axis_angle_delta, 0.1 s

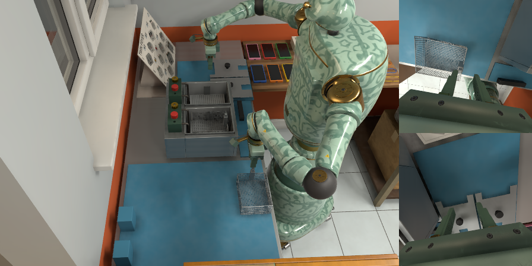R 460 -357 136, 0 0 -100, 0 -100 0, 50. L 332 257 147, 0 -1 -100, 0 -100 1, 36. Base. Camera 553 1066 1226, -2 -66 -75, -100 4 -1

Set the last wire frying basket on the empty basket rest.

right position: 0.0 0.0 0.0
left position: -0.5 1.3 -0.5; rotation: 0.95 0.28 0.09 0.2
base: 0.0 0.0 0.0
